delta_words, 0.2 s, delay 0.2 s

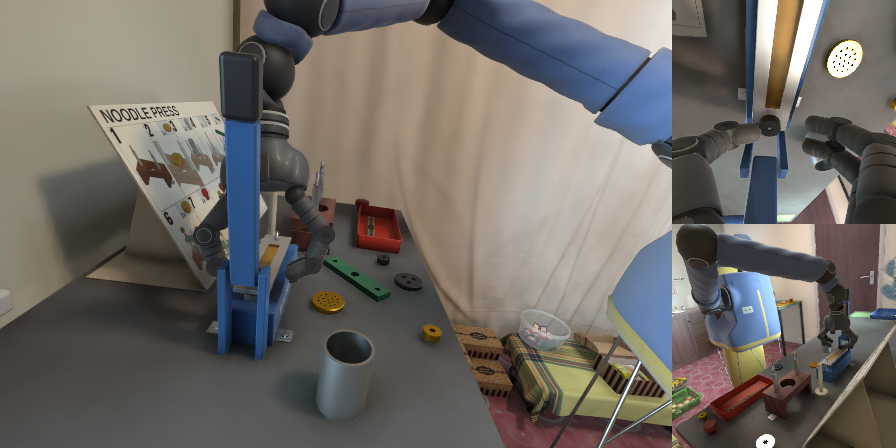R -62 229 381, 12 94 -31, 99 -9 10, 50, tips 0 -39 160, 15 34 160, -15 34 160. Base. Camera 316, 4 36 93, 99 -12 0

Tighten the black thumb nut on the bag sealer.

R right 8 down 1 away 23 tipaway 6 cw 1 close 13t500505498i500500500m500500500 B500500500
